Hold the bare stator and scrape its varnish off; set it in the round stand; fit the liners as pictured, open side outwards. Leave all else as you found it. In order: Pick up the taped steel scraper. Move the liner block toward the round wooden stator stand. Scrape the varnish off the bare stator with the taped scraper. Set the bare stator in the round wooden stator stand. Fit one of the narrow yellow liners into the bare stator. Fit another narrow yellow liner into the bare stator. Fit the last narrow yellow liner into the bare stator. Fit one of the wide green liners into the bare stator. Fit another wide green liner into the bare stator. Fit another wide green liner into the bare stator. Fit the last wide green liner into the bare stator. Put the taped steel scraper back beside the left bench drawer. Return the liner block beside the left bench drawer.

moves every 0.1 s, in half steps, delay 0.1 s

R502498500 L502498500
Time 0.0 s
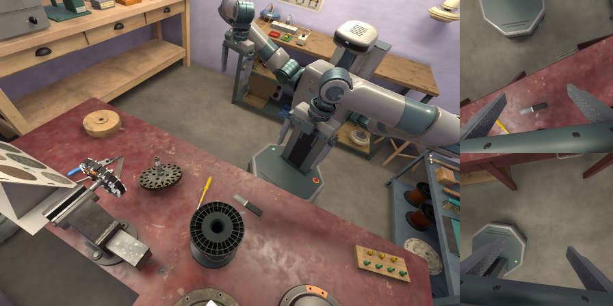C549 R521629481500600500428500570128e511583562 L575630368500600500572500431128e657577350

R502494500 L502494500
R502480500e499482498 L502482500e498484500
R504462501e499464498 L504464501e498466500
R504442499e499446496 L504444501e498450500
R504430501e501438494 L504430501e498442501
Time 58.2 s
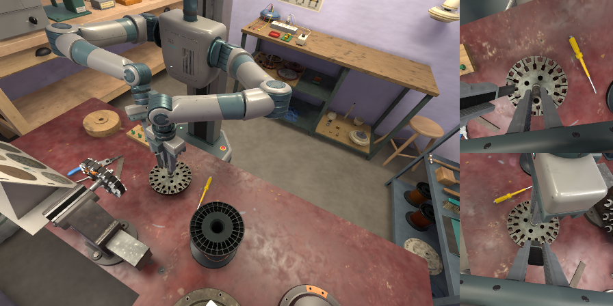C549 R452657381524587457419493441025e362596452 L466663367500600500576500435018e547592392

R493500494 L502498500500562500500
L502498500500536500500
R496502499500498502500
R498502501 L500498502
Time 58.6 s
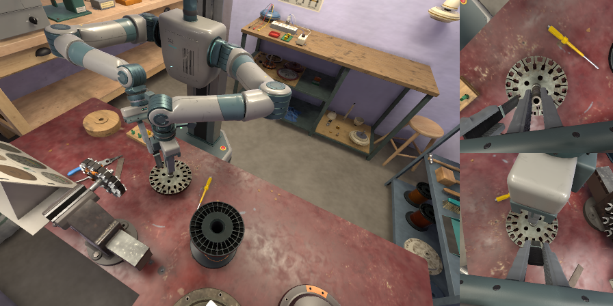C549 R451657380527587459422494437025e361597453 L466663367500600501550500413018e547593392

hold
hold
R496500493509500490500
R495500486517500481500 L498498501
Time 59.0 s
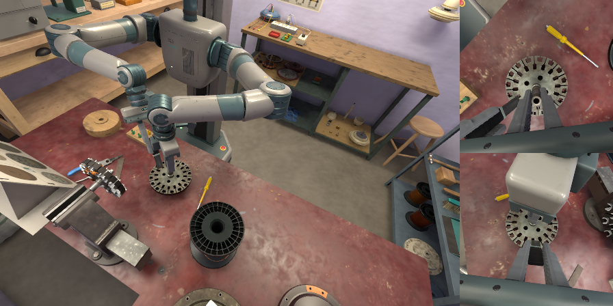C549 R450657380526587459423494437025e361597453 L466663367500600500549500413018e547593391

R495500486517502479500 L498498501500490500500
R499500494509504486500 L497498503498476500500
R503500503503508495500 L499498504498448501500e498498500
R508500510500512498500 L499498504498422501500
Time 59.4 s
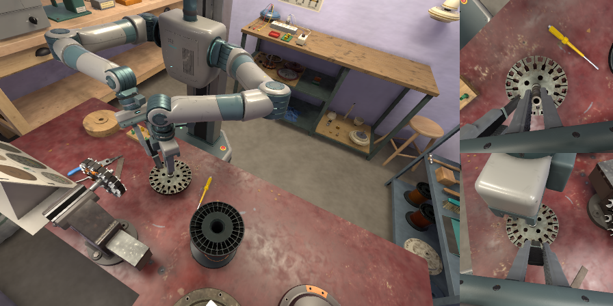C549 R450657378534587465422506438025e359601453 L466663367501600500554500416018e546593391

R511500515502516500500 L500498502500396502500e498490501
R512500517502518500500 L498496501500378500500
R512500519500520500500 L498496501500366500500
R512500519500520498500 L498496501500362500500e494488501
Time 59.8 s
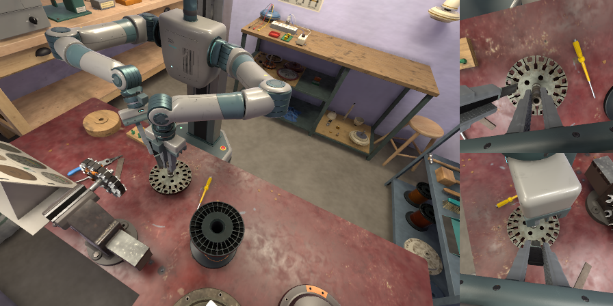C549 R451657380531587463417506444025e360600453 L465663367500600500590500457018e547592392

R514500518500522498500 L498496501500360500500
R516500518502522499500 L498496501498360500500
R518500519502520500500 L498496501500360500500e494488501
R517500516502520500500 L498496501500360500500
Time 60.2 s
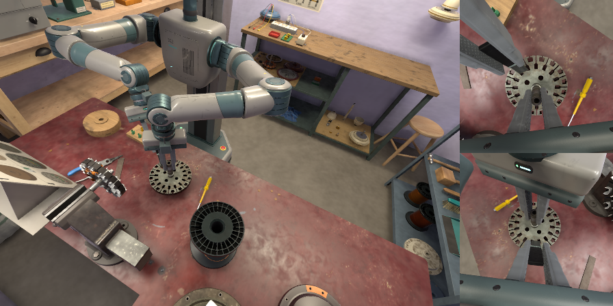C549 R453657382527587459411506455025e361598452 L465663367500600500595500531018e546590392

R519500517502520500500 L498496500500360500500
R517500514502520500500 L498496500498360500500e490488500
R519500515502520500500 L498496500498360500500
R519500515500520498500 L498496500498360500500e490488500
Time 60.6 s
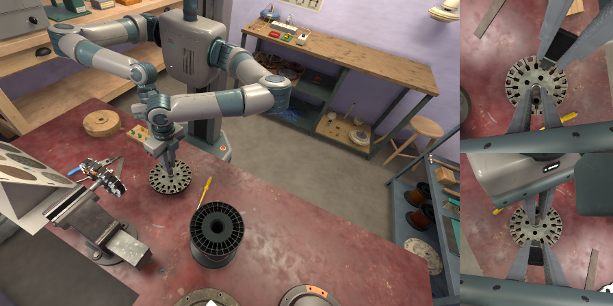C549 R456657384522587456407506465025e365596451 L465663367500600500548500588018e546588392

R520500513500522498500 L498496500500360500500e490488500
R520500511500522498500 L498496500500358500500e491482502
R521500509502520500500 L500496500498358500500
R522500509502520500500 L502496500498360500500
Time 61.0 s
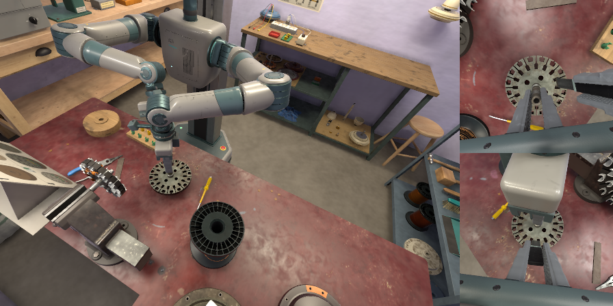C549 R459657386517587454403506476025e369594450 L465663367500600501474500596018e545586393

R522500509500520500500 L502496500498360500500e493486503
R523500507500520498500 L500496500500360500500e491484502
R521500507500520498500 L500496500500360500500
R521500505502520499500 L500496500500360500500e491482502
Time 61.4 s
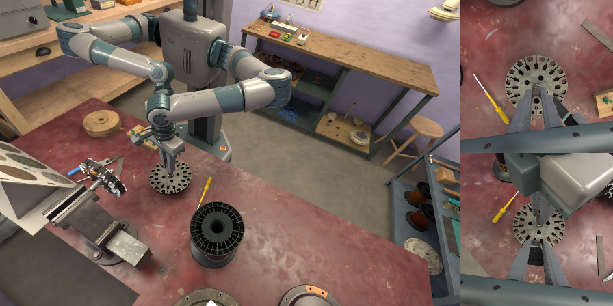C549 R463657386512587452401506486025e374593448 L465663366500600500414500552018e545583393

R521500505502520500500 L500496500498360500500
R524500504500520500500 L501496502498358500500e491480504
R522500503500522500500 L501496502498358500500
R522500501500522498500 L501496502500360500500e489480504
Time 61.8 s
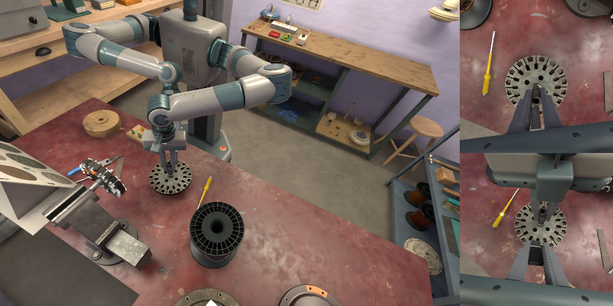C549 R466657387506587452400506497025e381591446 L466663366500600500402500478018e544580394

R522500501500520498500 L500496502500360500500
R521500499500520498500 L500496502500362500500
R521500499500518498500 L499496504498370500500e487482503
R517500498500516500500 L499496504500384500500
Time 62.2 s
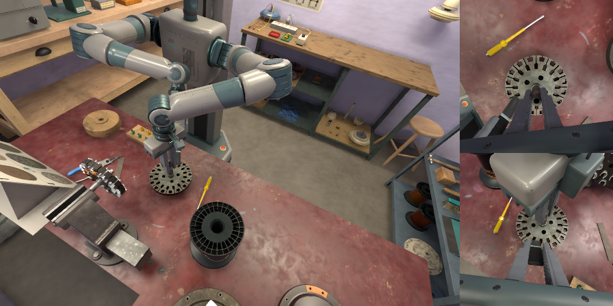C549 R469657387501587451401506509025e387591444 L466663366500600500444500417018e544576395

R515500497500512500500 L499496504500410500500e487488501
R511500498500510498500 L497496503500436500500
L498496501500464500500
hold
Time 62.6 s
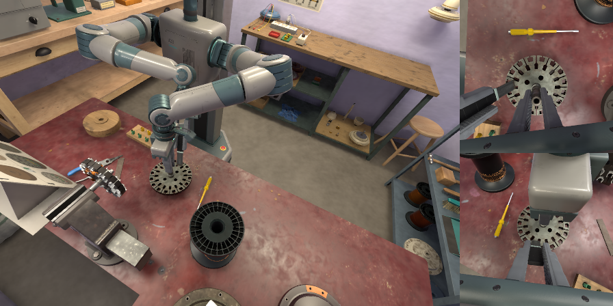C549 R472657386497587451402506516025e393590444 L466663366500600500490500401018e543574396

hold
hold
L500496502500498500500
hold
hold
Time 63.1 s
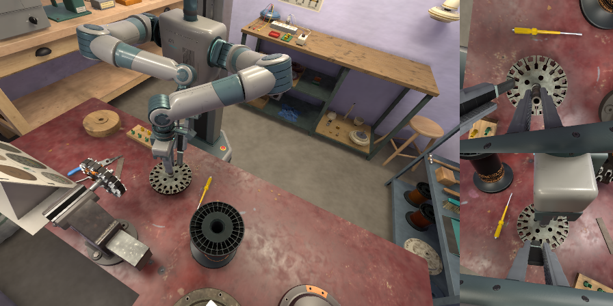C549 R472657386497587451402506517025e393590443 L466663366500600500494500400018e543574396

R507500496503498513500
R513500489504498526500 L500496502500502500500
R511500488504498526500 L500496502500510500500
R505500495502496517500 L500496502500524500500e495504497
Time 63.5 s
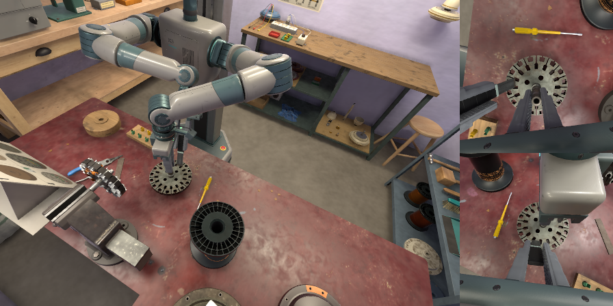C549 R473657385493588453401501517025e397589443 L466663366500600500495500400018e543574396

R494500501501492506500 L500496502500550498500
R486500507500488502500 L498496501499578498500
R482500508502484500500 L498496501500606500500e499518494
R481500510502482500500 L500496502500624500500
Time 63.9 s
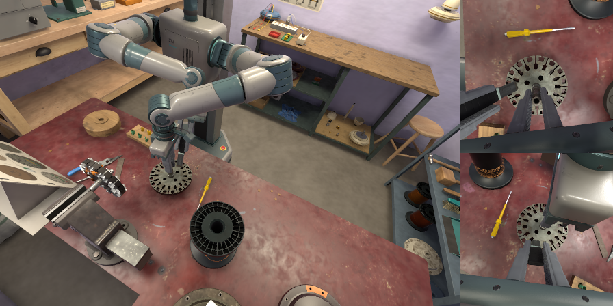C549 R473657384488587452401494514025e401588443 L466663366500600500474500404018e543574395

R479500510502480500500 L500496502500632500500
R477500511502480500500 L500496502500636500500
R475500509501478502500 L498496501500638500500e500524492
R477500509501478502500 L498496501500640500500
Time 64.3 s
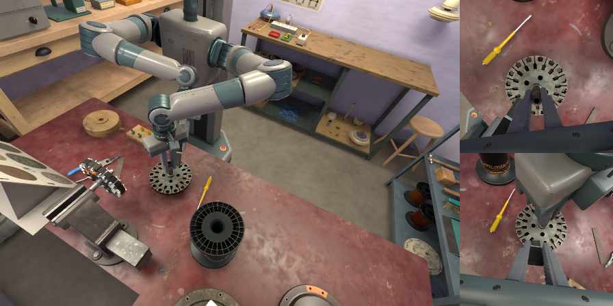C549 R470657385493587451400494504025e395588444 L466663366500600500418500443018e544578395

R478500507501478502500 L498496501500640500500
R476500505502480500500 L500496502500640498500e497520493
R476500505502480500500 L500496502500640500500
R476500505502480500500 L500496502500640500500e497520493
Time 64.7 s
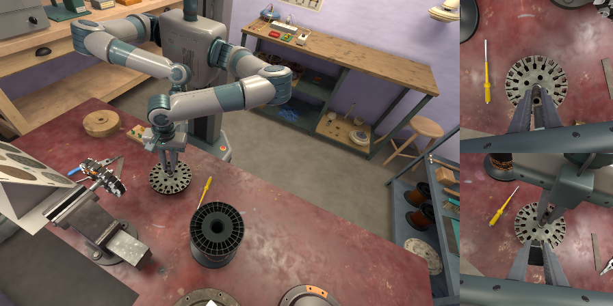C549 R467657386498587451401493492025e388588445 L465663366500600500401500515018e545581394

R477500503500480500500 L500496502500640500500e499520494
R479500501500480500500 L499496504500640500500
R477500501500480500500 L499496504500640500500e501516496
R477500501502478500500 L499496504500640500500
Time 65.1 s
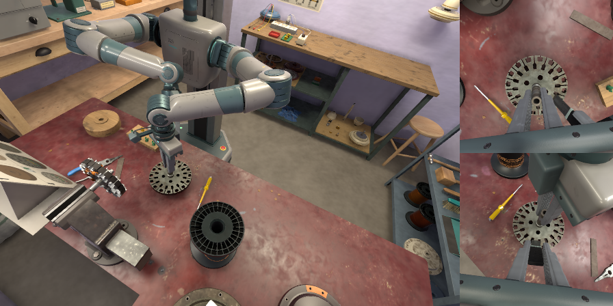C549 R464657386504587451402494481025e381589446 L465663366500600500439500579018e545584393

R475500500501478502500 L499496504500640500500e499516496
R476500498501480502500 L500496502500640500500
R477500495500480502500 L501496502500640500500e501516496
R479500495500480500500 L501496504500640500500
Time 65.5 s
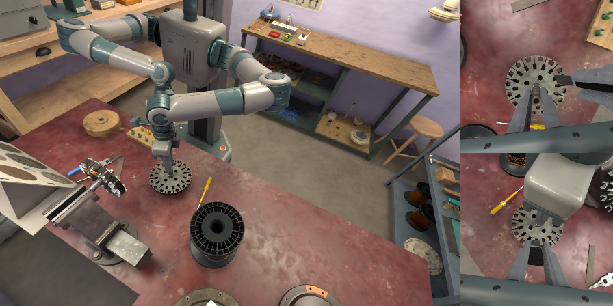C549 R460657386509587452405493470025e375590448 L465663367500600500510500599018e545586392

R477500495502480500500 L501496504500640500500e499518496
R479500495502480500500 L501496504500640500500e495516495
R479500493502480500500 L501496502500640500500e499512498
R479500493500480502500 L501496504500640500500
